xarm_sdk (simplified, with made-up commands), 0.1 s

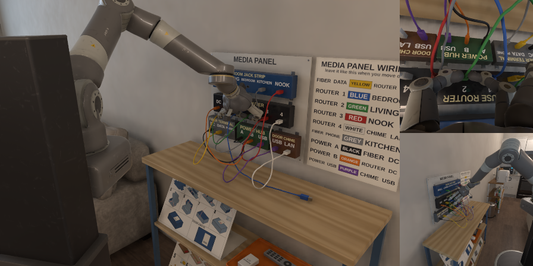R 670 -365 222, 63 -30 -72, 46 89 3, 8, tips 0 -18 159, 30 125 157, 0 14 161, -30 126 155. Base. Camera -561 -465 582, 92 23 -33, 23 -97 -3
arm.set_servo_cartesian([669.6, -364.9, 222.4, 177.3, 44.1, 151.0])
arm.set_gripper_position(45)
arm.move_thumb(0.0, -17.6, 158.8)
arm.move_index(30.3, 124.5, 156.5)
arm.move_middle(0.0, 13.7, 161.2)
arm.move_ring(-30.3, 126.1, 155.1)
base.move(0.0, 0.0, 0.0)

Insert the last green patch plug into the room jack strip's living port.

arm.set_servo_cartesian([670.6, -364.9, 221.5, 177.4, 43.9, 151.3])
arm.set_gripper_position(0)
arm.move_thumb(0.0, -0.6, 147.7)
arm.move_index(30.3, 126.2, 154.9)
arm.move_middle(0.0, -12.8, 143.0)
arm.move_ring(-30.3, 125.8, 155.3)
base.move(0.1, 0.0, 0.0)
